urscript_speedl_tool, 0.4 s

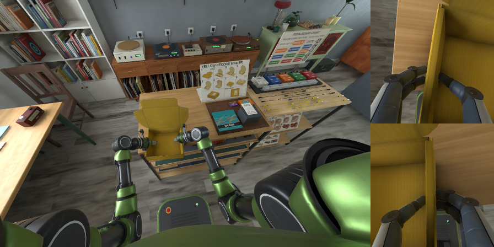R -21 750 403, -13 93 36, 99 7 15, 14, tips 0 -18 144, 12 13 144, -12 13 144. L -236 750 369, 2 92 38, 99 -8 15, 19, tips 0 19 144, 12 -16 145, -12 -18 145. Base. Head -10 54. Camera 774, 0 81 59, 100 0 0

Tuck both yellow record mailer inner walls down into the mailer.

speedl(in_tool([0.001, 0.004, -0.002, 0.22, 0.01, 0.09]), a=5) # right
rq_move(255) # right
set_thumb([0.000, 0.019, -0.011]) # right
set_index([0.000, -0.010, -0.005]) # right
set_middle([0.000, -0.013, -0.004]) # right
speedl(in_tool([0.001, -0.005, -0.002, -0.21, 0.00, -0.08]), a=5) # left
rq_move(255) # left
set_thumb([0.000, -0.013, -0.007]) # left
set_index([0.000, 0.007, -0.004]) # left
set_middle([0.000, 0.007, -0.003]) # left
set_base([0.000, 0.000, 0.000])
set_head([0.00, 0.00])
